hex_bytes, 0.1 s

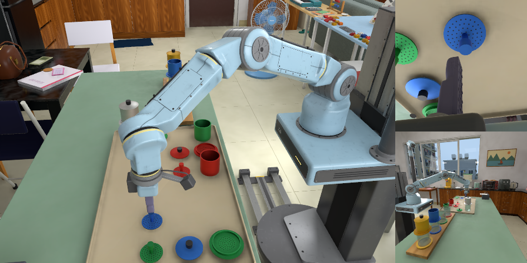R -111 541 525, 0 100 1, -9 -1 100, 72. Base. Camera 1428, 0 54 84, 100 0 0

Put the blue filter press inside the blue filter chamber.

80A7FF80A800800800007800800800
